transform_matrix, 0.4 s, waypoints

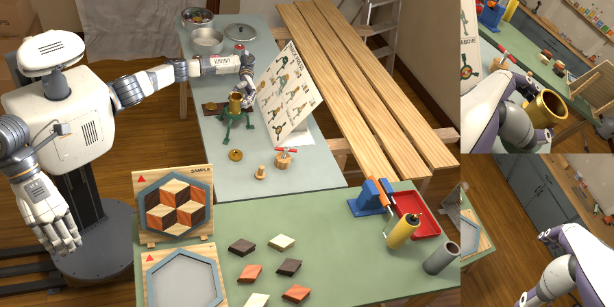R 538 -218 1281, 0 0 -100, 100 0 0, 96, tips 15 -12 123, 21 106 124, 4 106 125, -13 107 122, -28 104 102. L 225 641 963, 13 -95 -28, -99 -13 -1, 48, tips 16 -14 125, 24 -77 125, 6 -76 125, -10 -43 56, -22 -42 51. Base. Camera 1053 -301 2032, -44 50 -75, 68 73 9
right matrix: 0.000 1.000 0.000 0.538 1.000 0.000 0.000 -0.218 0.000 0.000 -1.000 1.281; gripper: 0.096; thumb: 0.015 -0.012 0.123; index: 0.021 0.106 0.124; middle: 0.004 0.106 0.125; ring: -0.013 0.107 0.122; little: -0.028 0.104 0.102
left matrix: 0.024 -0.991 0.128 0.225 -0.282 -0.130 -0.950 0.641 0.959 -0.013 -0.283 0.963; gripper: 0.048; thumb: 0.016 -0.014 0.125; index: 0.024 -0.077 0.125; middle: 0.006 -0.076 0.125; ring: -0.010 -0.043 0.056; little: -0.022 -0.042 0.051
base: 0.000 0.000 0.000

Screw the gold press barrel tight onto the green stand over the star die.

right matrix: 0.000 1.000 0.000 0.538 1.000 0.000 0.000 -0.219 0.000 0.000 -1.000 1.281
left matrix: 0.027 -0.991 0.128 0.225 -0.282 -0.131 -0.950 0.641 0.959 -0.011 -0.283 0.963; gripper: 0.065; thumb: 0.016 -0.003 0.125; index: 0.024 -0.088 0.125; middle: 0.007 -0.089 0.125; ring: -0.010 -0.041 0.059; little: -0.022 -0.040 0.055
